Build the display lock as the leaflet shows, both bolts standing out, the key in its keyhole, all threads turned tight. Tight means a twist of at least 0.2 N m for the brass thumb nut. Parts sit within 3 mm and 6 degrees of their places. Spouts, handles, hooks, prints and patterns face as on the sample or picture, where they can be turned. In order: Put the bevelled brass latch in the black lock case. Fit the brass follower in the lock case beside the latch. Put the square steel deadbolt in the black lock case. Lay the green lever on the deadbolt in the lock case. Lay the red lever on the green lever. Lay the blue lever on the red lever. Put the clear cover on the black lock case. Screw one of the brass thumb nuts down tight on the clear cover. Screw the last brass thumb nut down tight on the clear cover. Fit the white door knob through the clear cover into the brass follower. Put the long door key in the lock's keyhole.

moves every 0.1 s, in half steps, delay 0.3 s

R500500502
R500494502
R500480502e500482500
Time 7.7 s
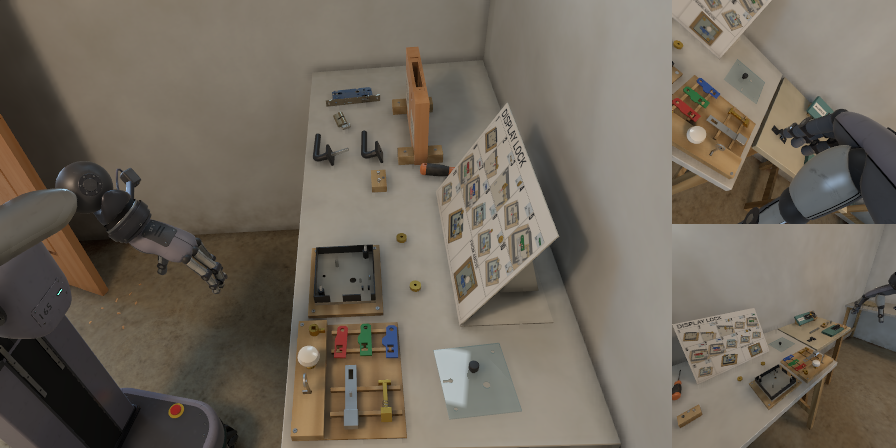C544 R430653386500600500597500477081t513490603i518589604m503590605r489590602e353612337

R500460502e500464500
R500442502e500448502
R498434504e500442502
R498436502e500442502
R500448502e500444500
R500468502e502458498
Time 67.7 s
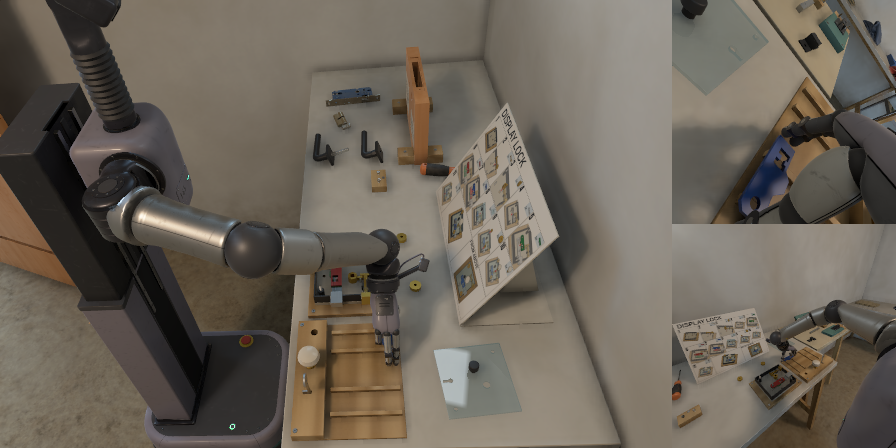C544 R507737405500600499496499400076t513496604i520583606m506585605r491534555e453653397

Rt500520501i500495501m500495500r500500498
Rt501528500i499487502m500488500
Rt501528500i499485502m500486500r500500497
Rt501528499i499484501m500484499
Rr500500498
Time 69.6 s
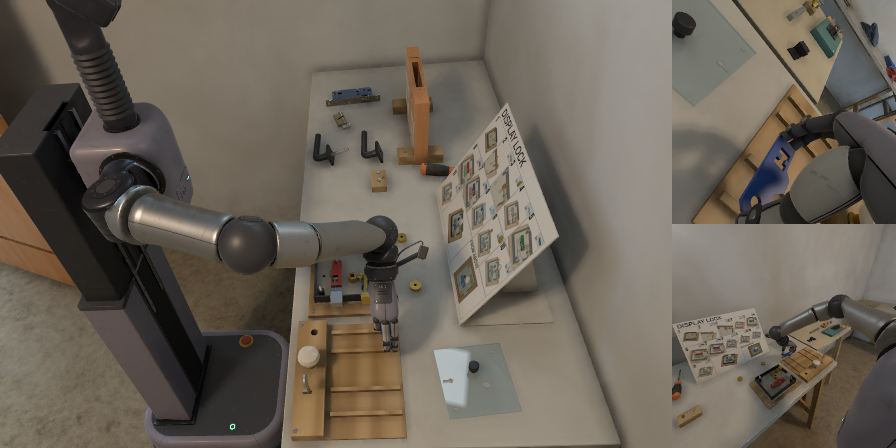C544 R505726408500600499496499400070t513499605i519581605m505582605r491536547e451645394

R425482620500498502500
R425484622
R423486621e521500557
R430498610e522510561
R440520594e521524557
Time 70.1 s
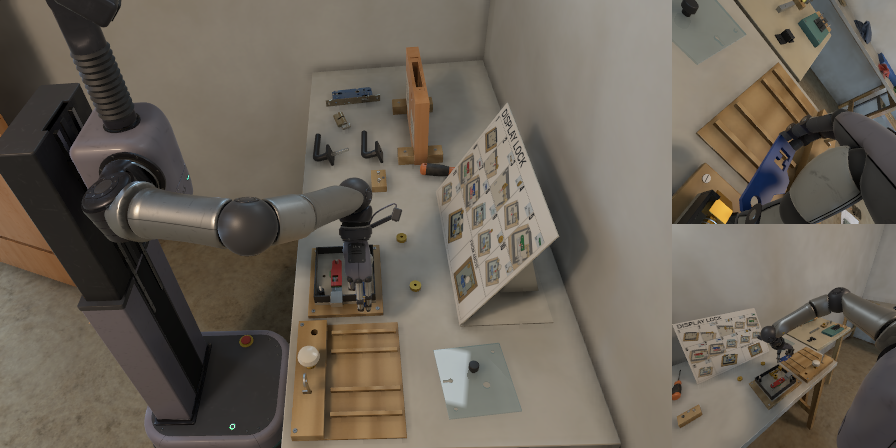C544 R492719430500600499496499400070t513499605i519581605m505581605r491536547e454641402

R457538568
R473550543
R487542521
R494528509
hold
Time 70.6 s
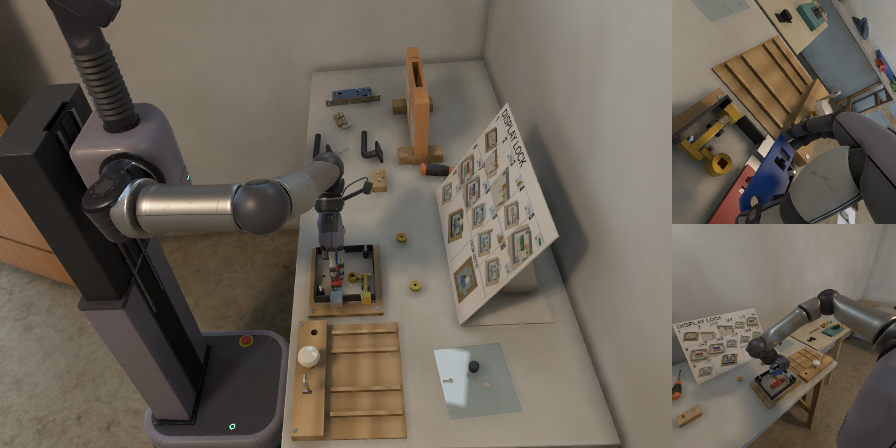C544 R480722448499600499497499400070t513499605i519581605m505581605r491536547e458645412

hold
hold
hold
R500500500500498500500
R500502500500496500500
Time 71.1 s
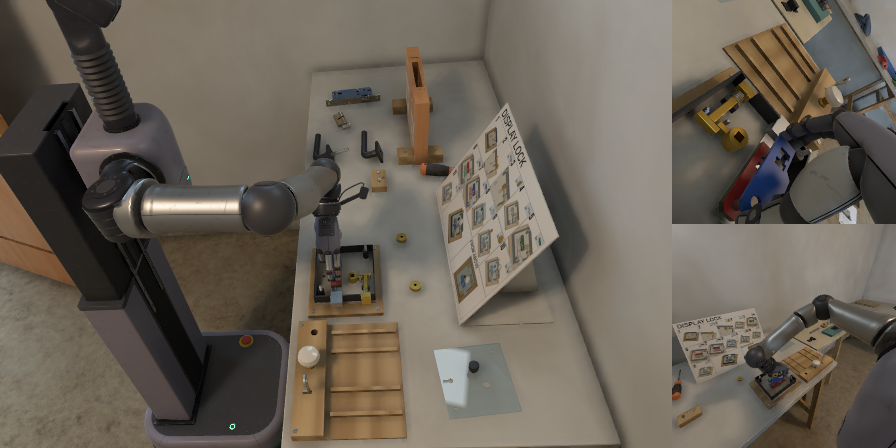C544 R479727450499600499497499400070t513499605i519581605m505581605r491536547e458647413

R500508500
R498514500
R498518500
R498520501
R498516501
R500514502
R500510502
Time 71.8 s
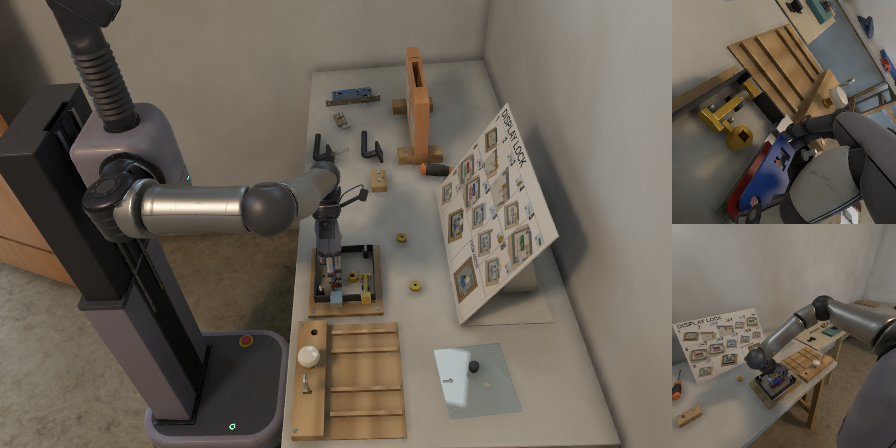C544 R479729450499600499499499400070t513499605i519581605m505581605r491536547e458649414

R500508502
hold
hold
hold
R498500500
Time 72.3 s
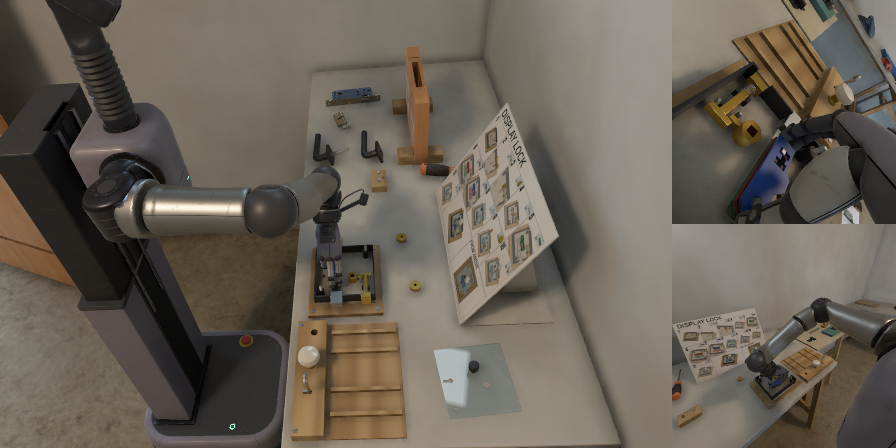C544 R479732450499600499499499400070t513499605i519581605m505581605r491536547e459650414

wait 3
Rt500521500i500489501m500489500
Rt500507501i500496501m500496501
Rt500499500i500501500m500501500
Rt500498500i500502500m500502500
Rt500498500i500503500m500503500
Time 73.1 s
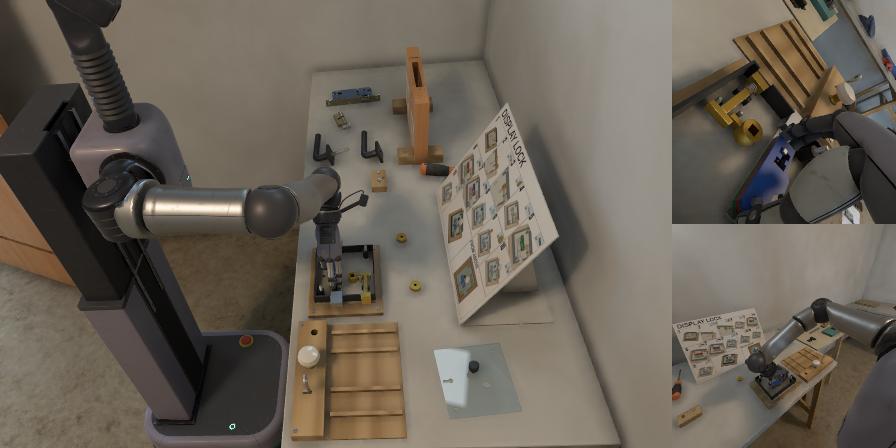C544 R479732450499600499499499400071t512498605i520581605m505582605r491536547e459650414

Rt500497500i500504500m500504500
Rt500496500m500504500r500499504
hold
Ri500501500r500499505
Rr500499504
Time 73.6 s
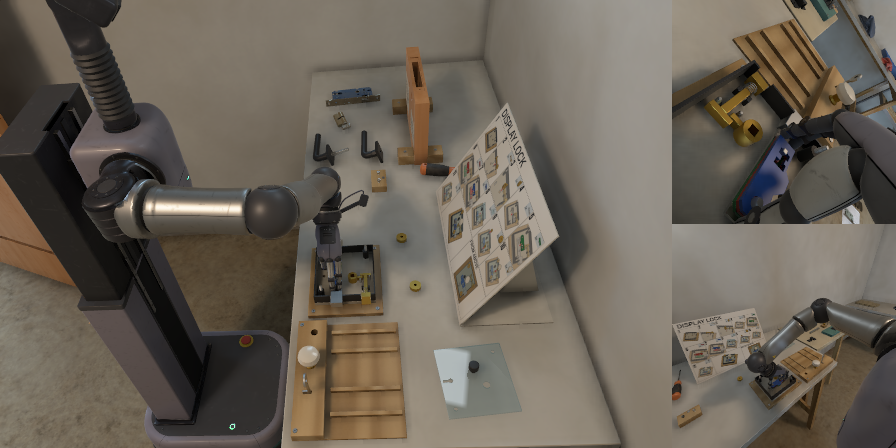C544 R479732450499600499499499400081t512493604i520587605m505587605r491535548e459650414

Rr500499504
hold
hold
R500480502
R500458500
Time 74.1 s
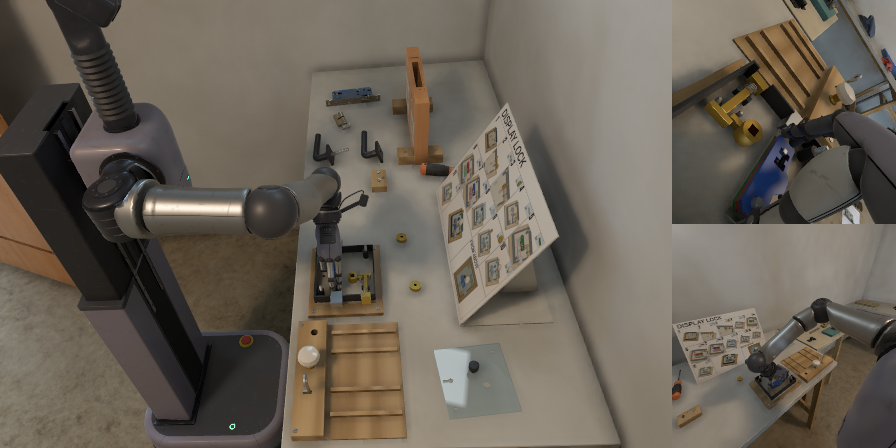C544 R479732450499600499499499400081t512492604i520587605m505588605r491534555e459650414

R508430494500496498500
R521414481500492498500t500507501i500496500m500496500
R545424458500482498500t500515501i500489500m500488500
R570444435499474498500m500488500
R589470415499466496500t500510500i501494499m500488500
R600484405497462495500t500511500i501492499m500488500
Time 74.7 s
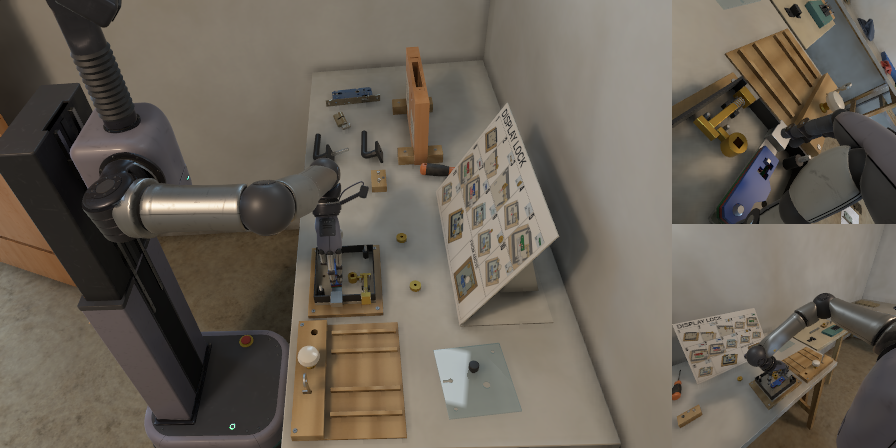C544 R481722448500600499501499400077t512495604i519584606m505585605r491534555e457643410

R605492400497460495500t500506500i500489500m500488500
R605492400497458495500t500505500i500489500m500495500
R605494400497458495500t500503500i500495500m500496500
R605494400498458493500t500503500i500497500
R605494398498460493500i500498500
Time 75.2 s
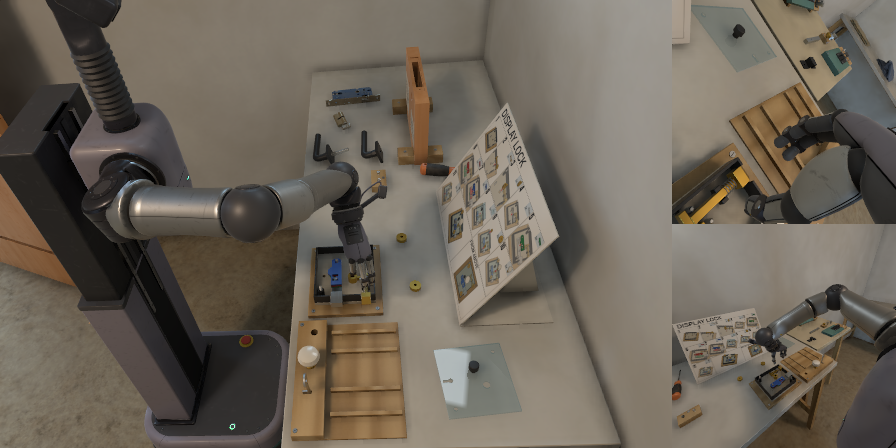C544 R499717431502600499524499403042t512512605i520567605m505565606r491534555e452639400

R607494399496460493500t501510498i499494499m500494498r500500499
R607494401495458495500t500501500i500499500m500499500r500500501
R607496401495458495500t500499500i500501500m500501500
R604496402495458495500r500500501
R602500404496460493500
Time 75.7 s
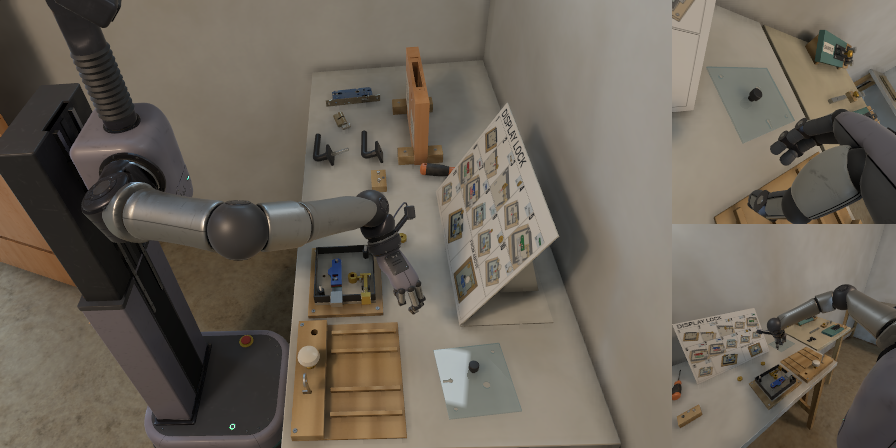C544 R520716411505600499550496413029t513519604i520560605m505560605r491534555e449640393

R588514417498466493500
R572534433497472495500
R547548458
R526552478499490498500
R510538492
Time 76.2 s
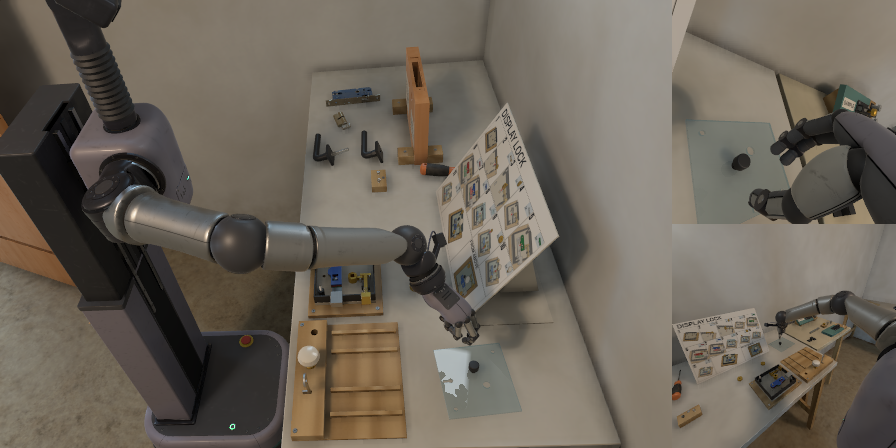C544 R540717392509600498571493430034t512516605i520562605m505563605r491534556e451648394

hold
hold
hold
hold
R499498504
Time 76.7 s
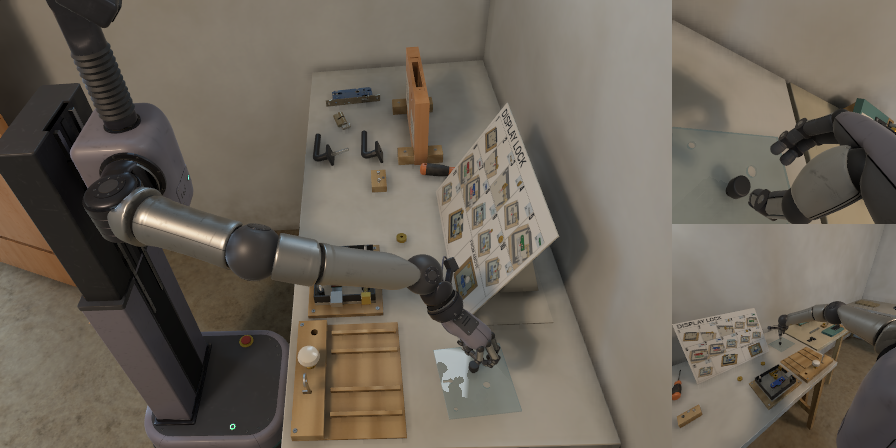C544 R545725388510600498575491434034t512516605i520562605m505563605r491534556e453655397

hold
R499506504
R497520503
R497536503
R497546503
R497548503
R498544501
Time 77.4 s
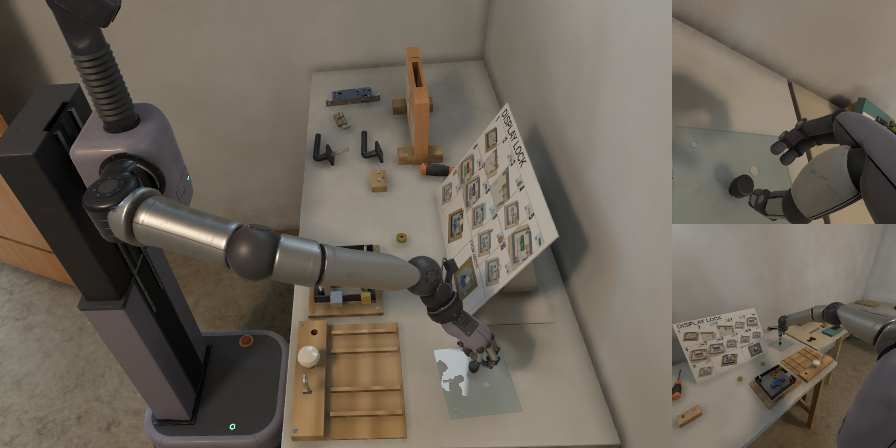C544 R545726388510599498575491434034t512516605i520562605m505563605r491534556e453657398

R500534502
hold
hold
hold
Rt500506500i500495500m500495500
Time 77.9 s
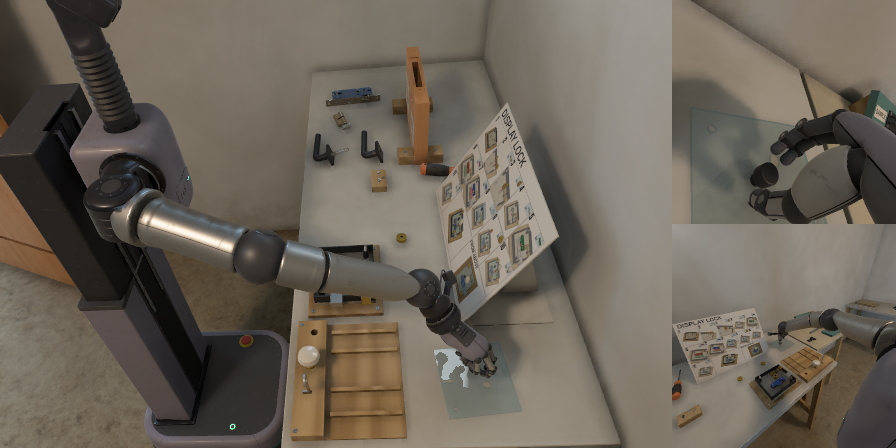C544 R545735388510600498575491434034t512516605i520562605m505563605r491534556e454663401

hold
Ri500495500m500495500
Rt500505500i500495500m500495500
Rt500504500i500495500m500495500
Rt500504500i500495500m500495500
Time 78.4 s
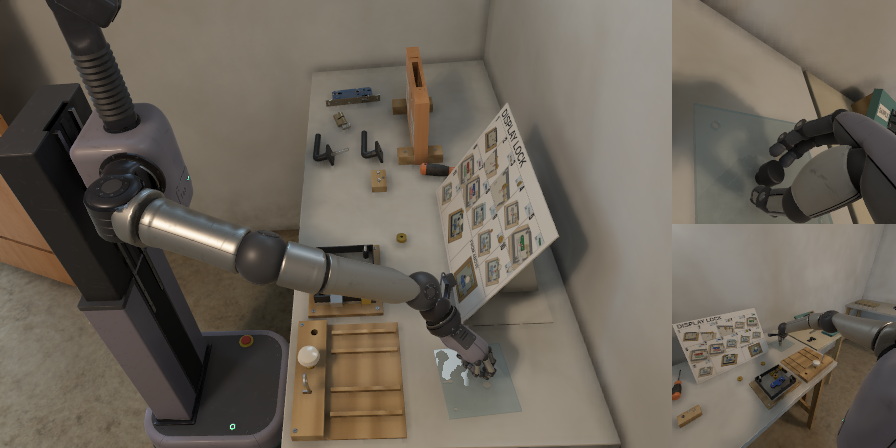C544 R545736388510600498575491434025t512521605i520558605m505558605r491534556e454663401

Rt500505500i500495500m500495500
Rt500499500i500495500m500499500
Rt500504499i500498499m500498499r500500499
Rt501512496i499496498m500496497r500500498
Rt502517494i499495497m500494497r500500497
Rt502515495i499494498
